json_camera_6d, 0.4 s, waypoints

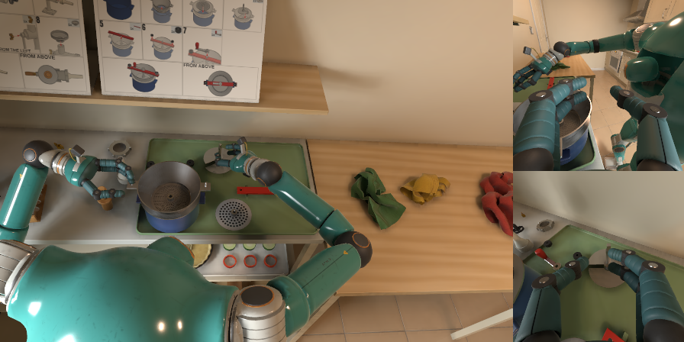R -105 -59 1173, -61 -29 74, 78 -40 48, 27, tips 0 -23 146, 12 22 146, -12 22 146. L -339 36 911, 94 34 -2, -27 72 -64, 34, tips 0 26 146, 12 -25 147, -12 -25 147. Base. Camera 1033, 13 -60 -79
{"right": {"position": [-0.105, -0.059, 1.173], "rotation": [-0.159, -0.869, -0.469, 0.780, -0.402, 0.480], "gripper": 0.027, "thumb": [0.000, -0.023, 0.146], "index": [0.012, 0.022, 0.146], "middle": [-0.012, 0.022, 0.146]}, "left": {"position": [-0.339, 0.036, 0.911], "rotation": [0.206, -0.605, -0.769, -0.271, 0.720, -0.639], "gripper": 0.034, "thumb": [0.000, 0.026, 0.146], "index": [0.012, -0.025, 0.147], "middle": [-0.012, -0.025, 0.147]}, "base": [0.000, 0.000, 0.000]}

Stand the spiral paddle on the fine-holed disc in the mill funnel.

{"right": {"position": [-0.093, -0.063, 1.189], "rotation": [-0.140, -0.824, -0.549, 0.770, -0.439, 0.463], "gripper": 0.027, "thumb": [0.000, -0.022, 0.146], "index": [0.012, 0.021, 0.146], "middle": [-0.012, 0.021, 0.146]}, "left": {"position": [-0.339, 0.036, 0.911], "rotation": [0.206, -0.605, -0.769, -0.271, 0.720, -0.639], "gripper": 0.033, "thumb": [0.000, 0.026, 0.146], "index": [0.012, -0.025, 0.147], "middle": [-0.012, -0.025, 0.147]}, "base": [0.000, 0.000, 0.000]}
